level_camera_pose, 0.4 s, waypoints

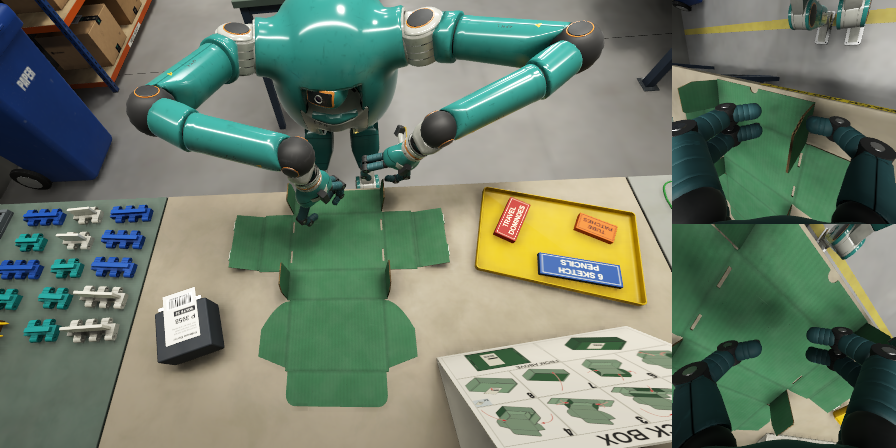R -89 697 400, 11 99 8, 70 -14 70, 44, tips 0 -31 129, 12 30 131, -12 30 131. L 47 714 500, -51 85 12, 86 51 6, 43, tips 0 31 129, 12 -30 131, -12 -30 131. Base. Camera 785, -8 89 45, 100 9 0
R478674350511599508570486570044t500500500i500500500m500500500 L512679375449585512586551506043t500500500i500500500m500500500 B500500500

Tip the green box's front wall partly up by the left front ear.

R481678345504600505547494588044t500501500 L512679378448584516585552509044
